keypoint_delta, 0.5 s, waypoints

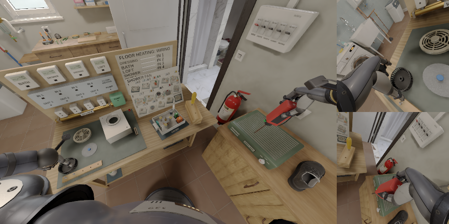R 454 328 282, 0 100 0, 28 0 96, 35, tips 27 22 124, 20 73 126, 3 71 125, -13 63 121, -28 67 109. L -574 641 178, 0 100 0, 98 0 -21, 68, tips 15 10 124, 15 -103 124, 6 -44 74, -10 -40 66, -22 -39 59. Base. Head 8 50. Camera 717, 0 77 64, 100 0 0

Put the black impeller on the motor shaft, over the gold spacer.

R500499500503499514495499485t498516497i500488498m500497499r500499500l500500500 L497538501500500500500500498t500500500i500500500m500500499r500500500l501500499 B500500500
